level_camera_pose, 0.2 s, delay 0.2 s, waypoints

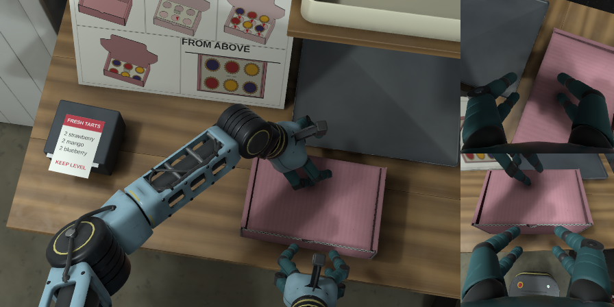R 120 1163 206, 12 72 68, 98 0 -18, 51, tips 18 -33 131, 19 34 131, -19 33 131, -19 -33 131. L 129 1161 397, 57 82 9, 16 -1 -99, 60, tips 19 38 131, 19 -38 131, -19 -38 131, -19 41 131. Base. Camera 1255, -2 94 33, 100 2 0
R530791302512572568598500482051t500500500i500500500m500500500r500500500 L532790349557582509516499401060t500500500i500500500m500500500r500500500 B500500500

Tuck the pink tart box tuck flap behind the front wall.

R530787302512572568598500482027t500512500i500488500m500488500r500512500 L532788349556582509516500401037t500488500i500512500m500512500r500487500
